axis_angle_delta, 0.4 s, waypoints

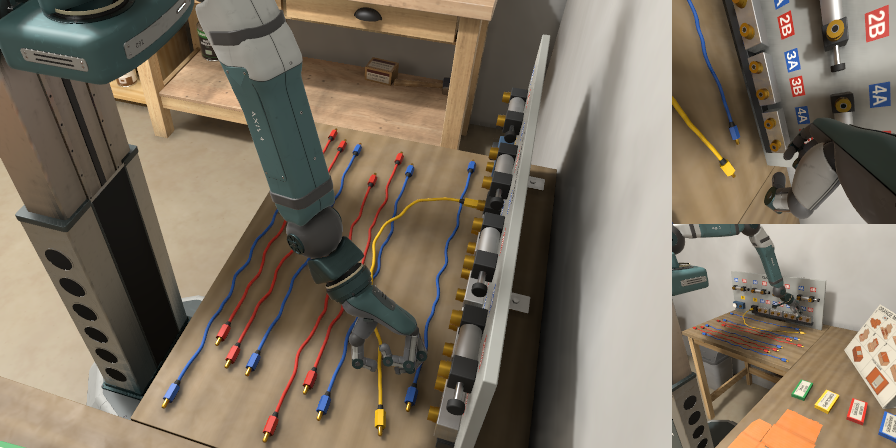R 629 -295 120, 9 -53 -84, 99 17 0, 12, tips 18 28 107, 18 66 107, 6 43 74. Base. Camera 694 -741 874, -21 67 -71, 95 30 0

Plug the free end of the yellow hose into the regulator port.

position: -0.4 0.1 -8.7; rotation: 0.49 -0.55 -0.67 3.8; gripper: 1.2; thumb: 0.0 0.0 0.0; index: 0.0 0.1 0.0; middle: 0.0 0.0 0.0
base: 0.0 0.0 0.0
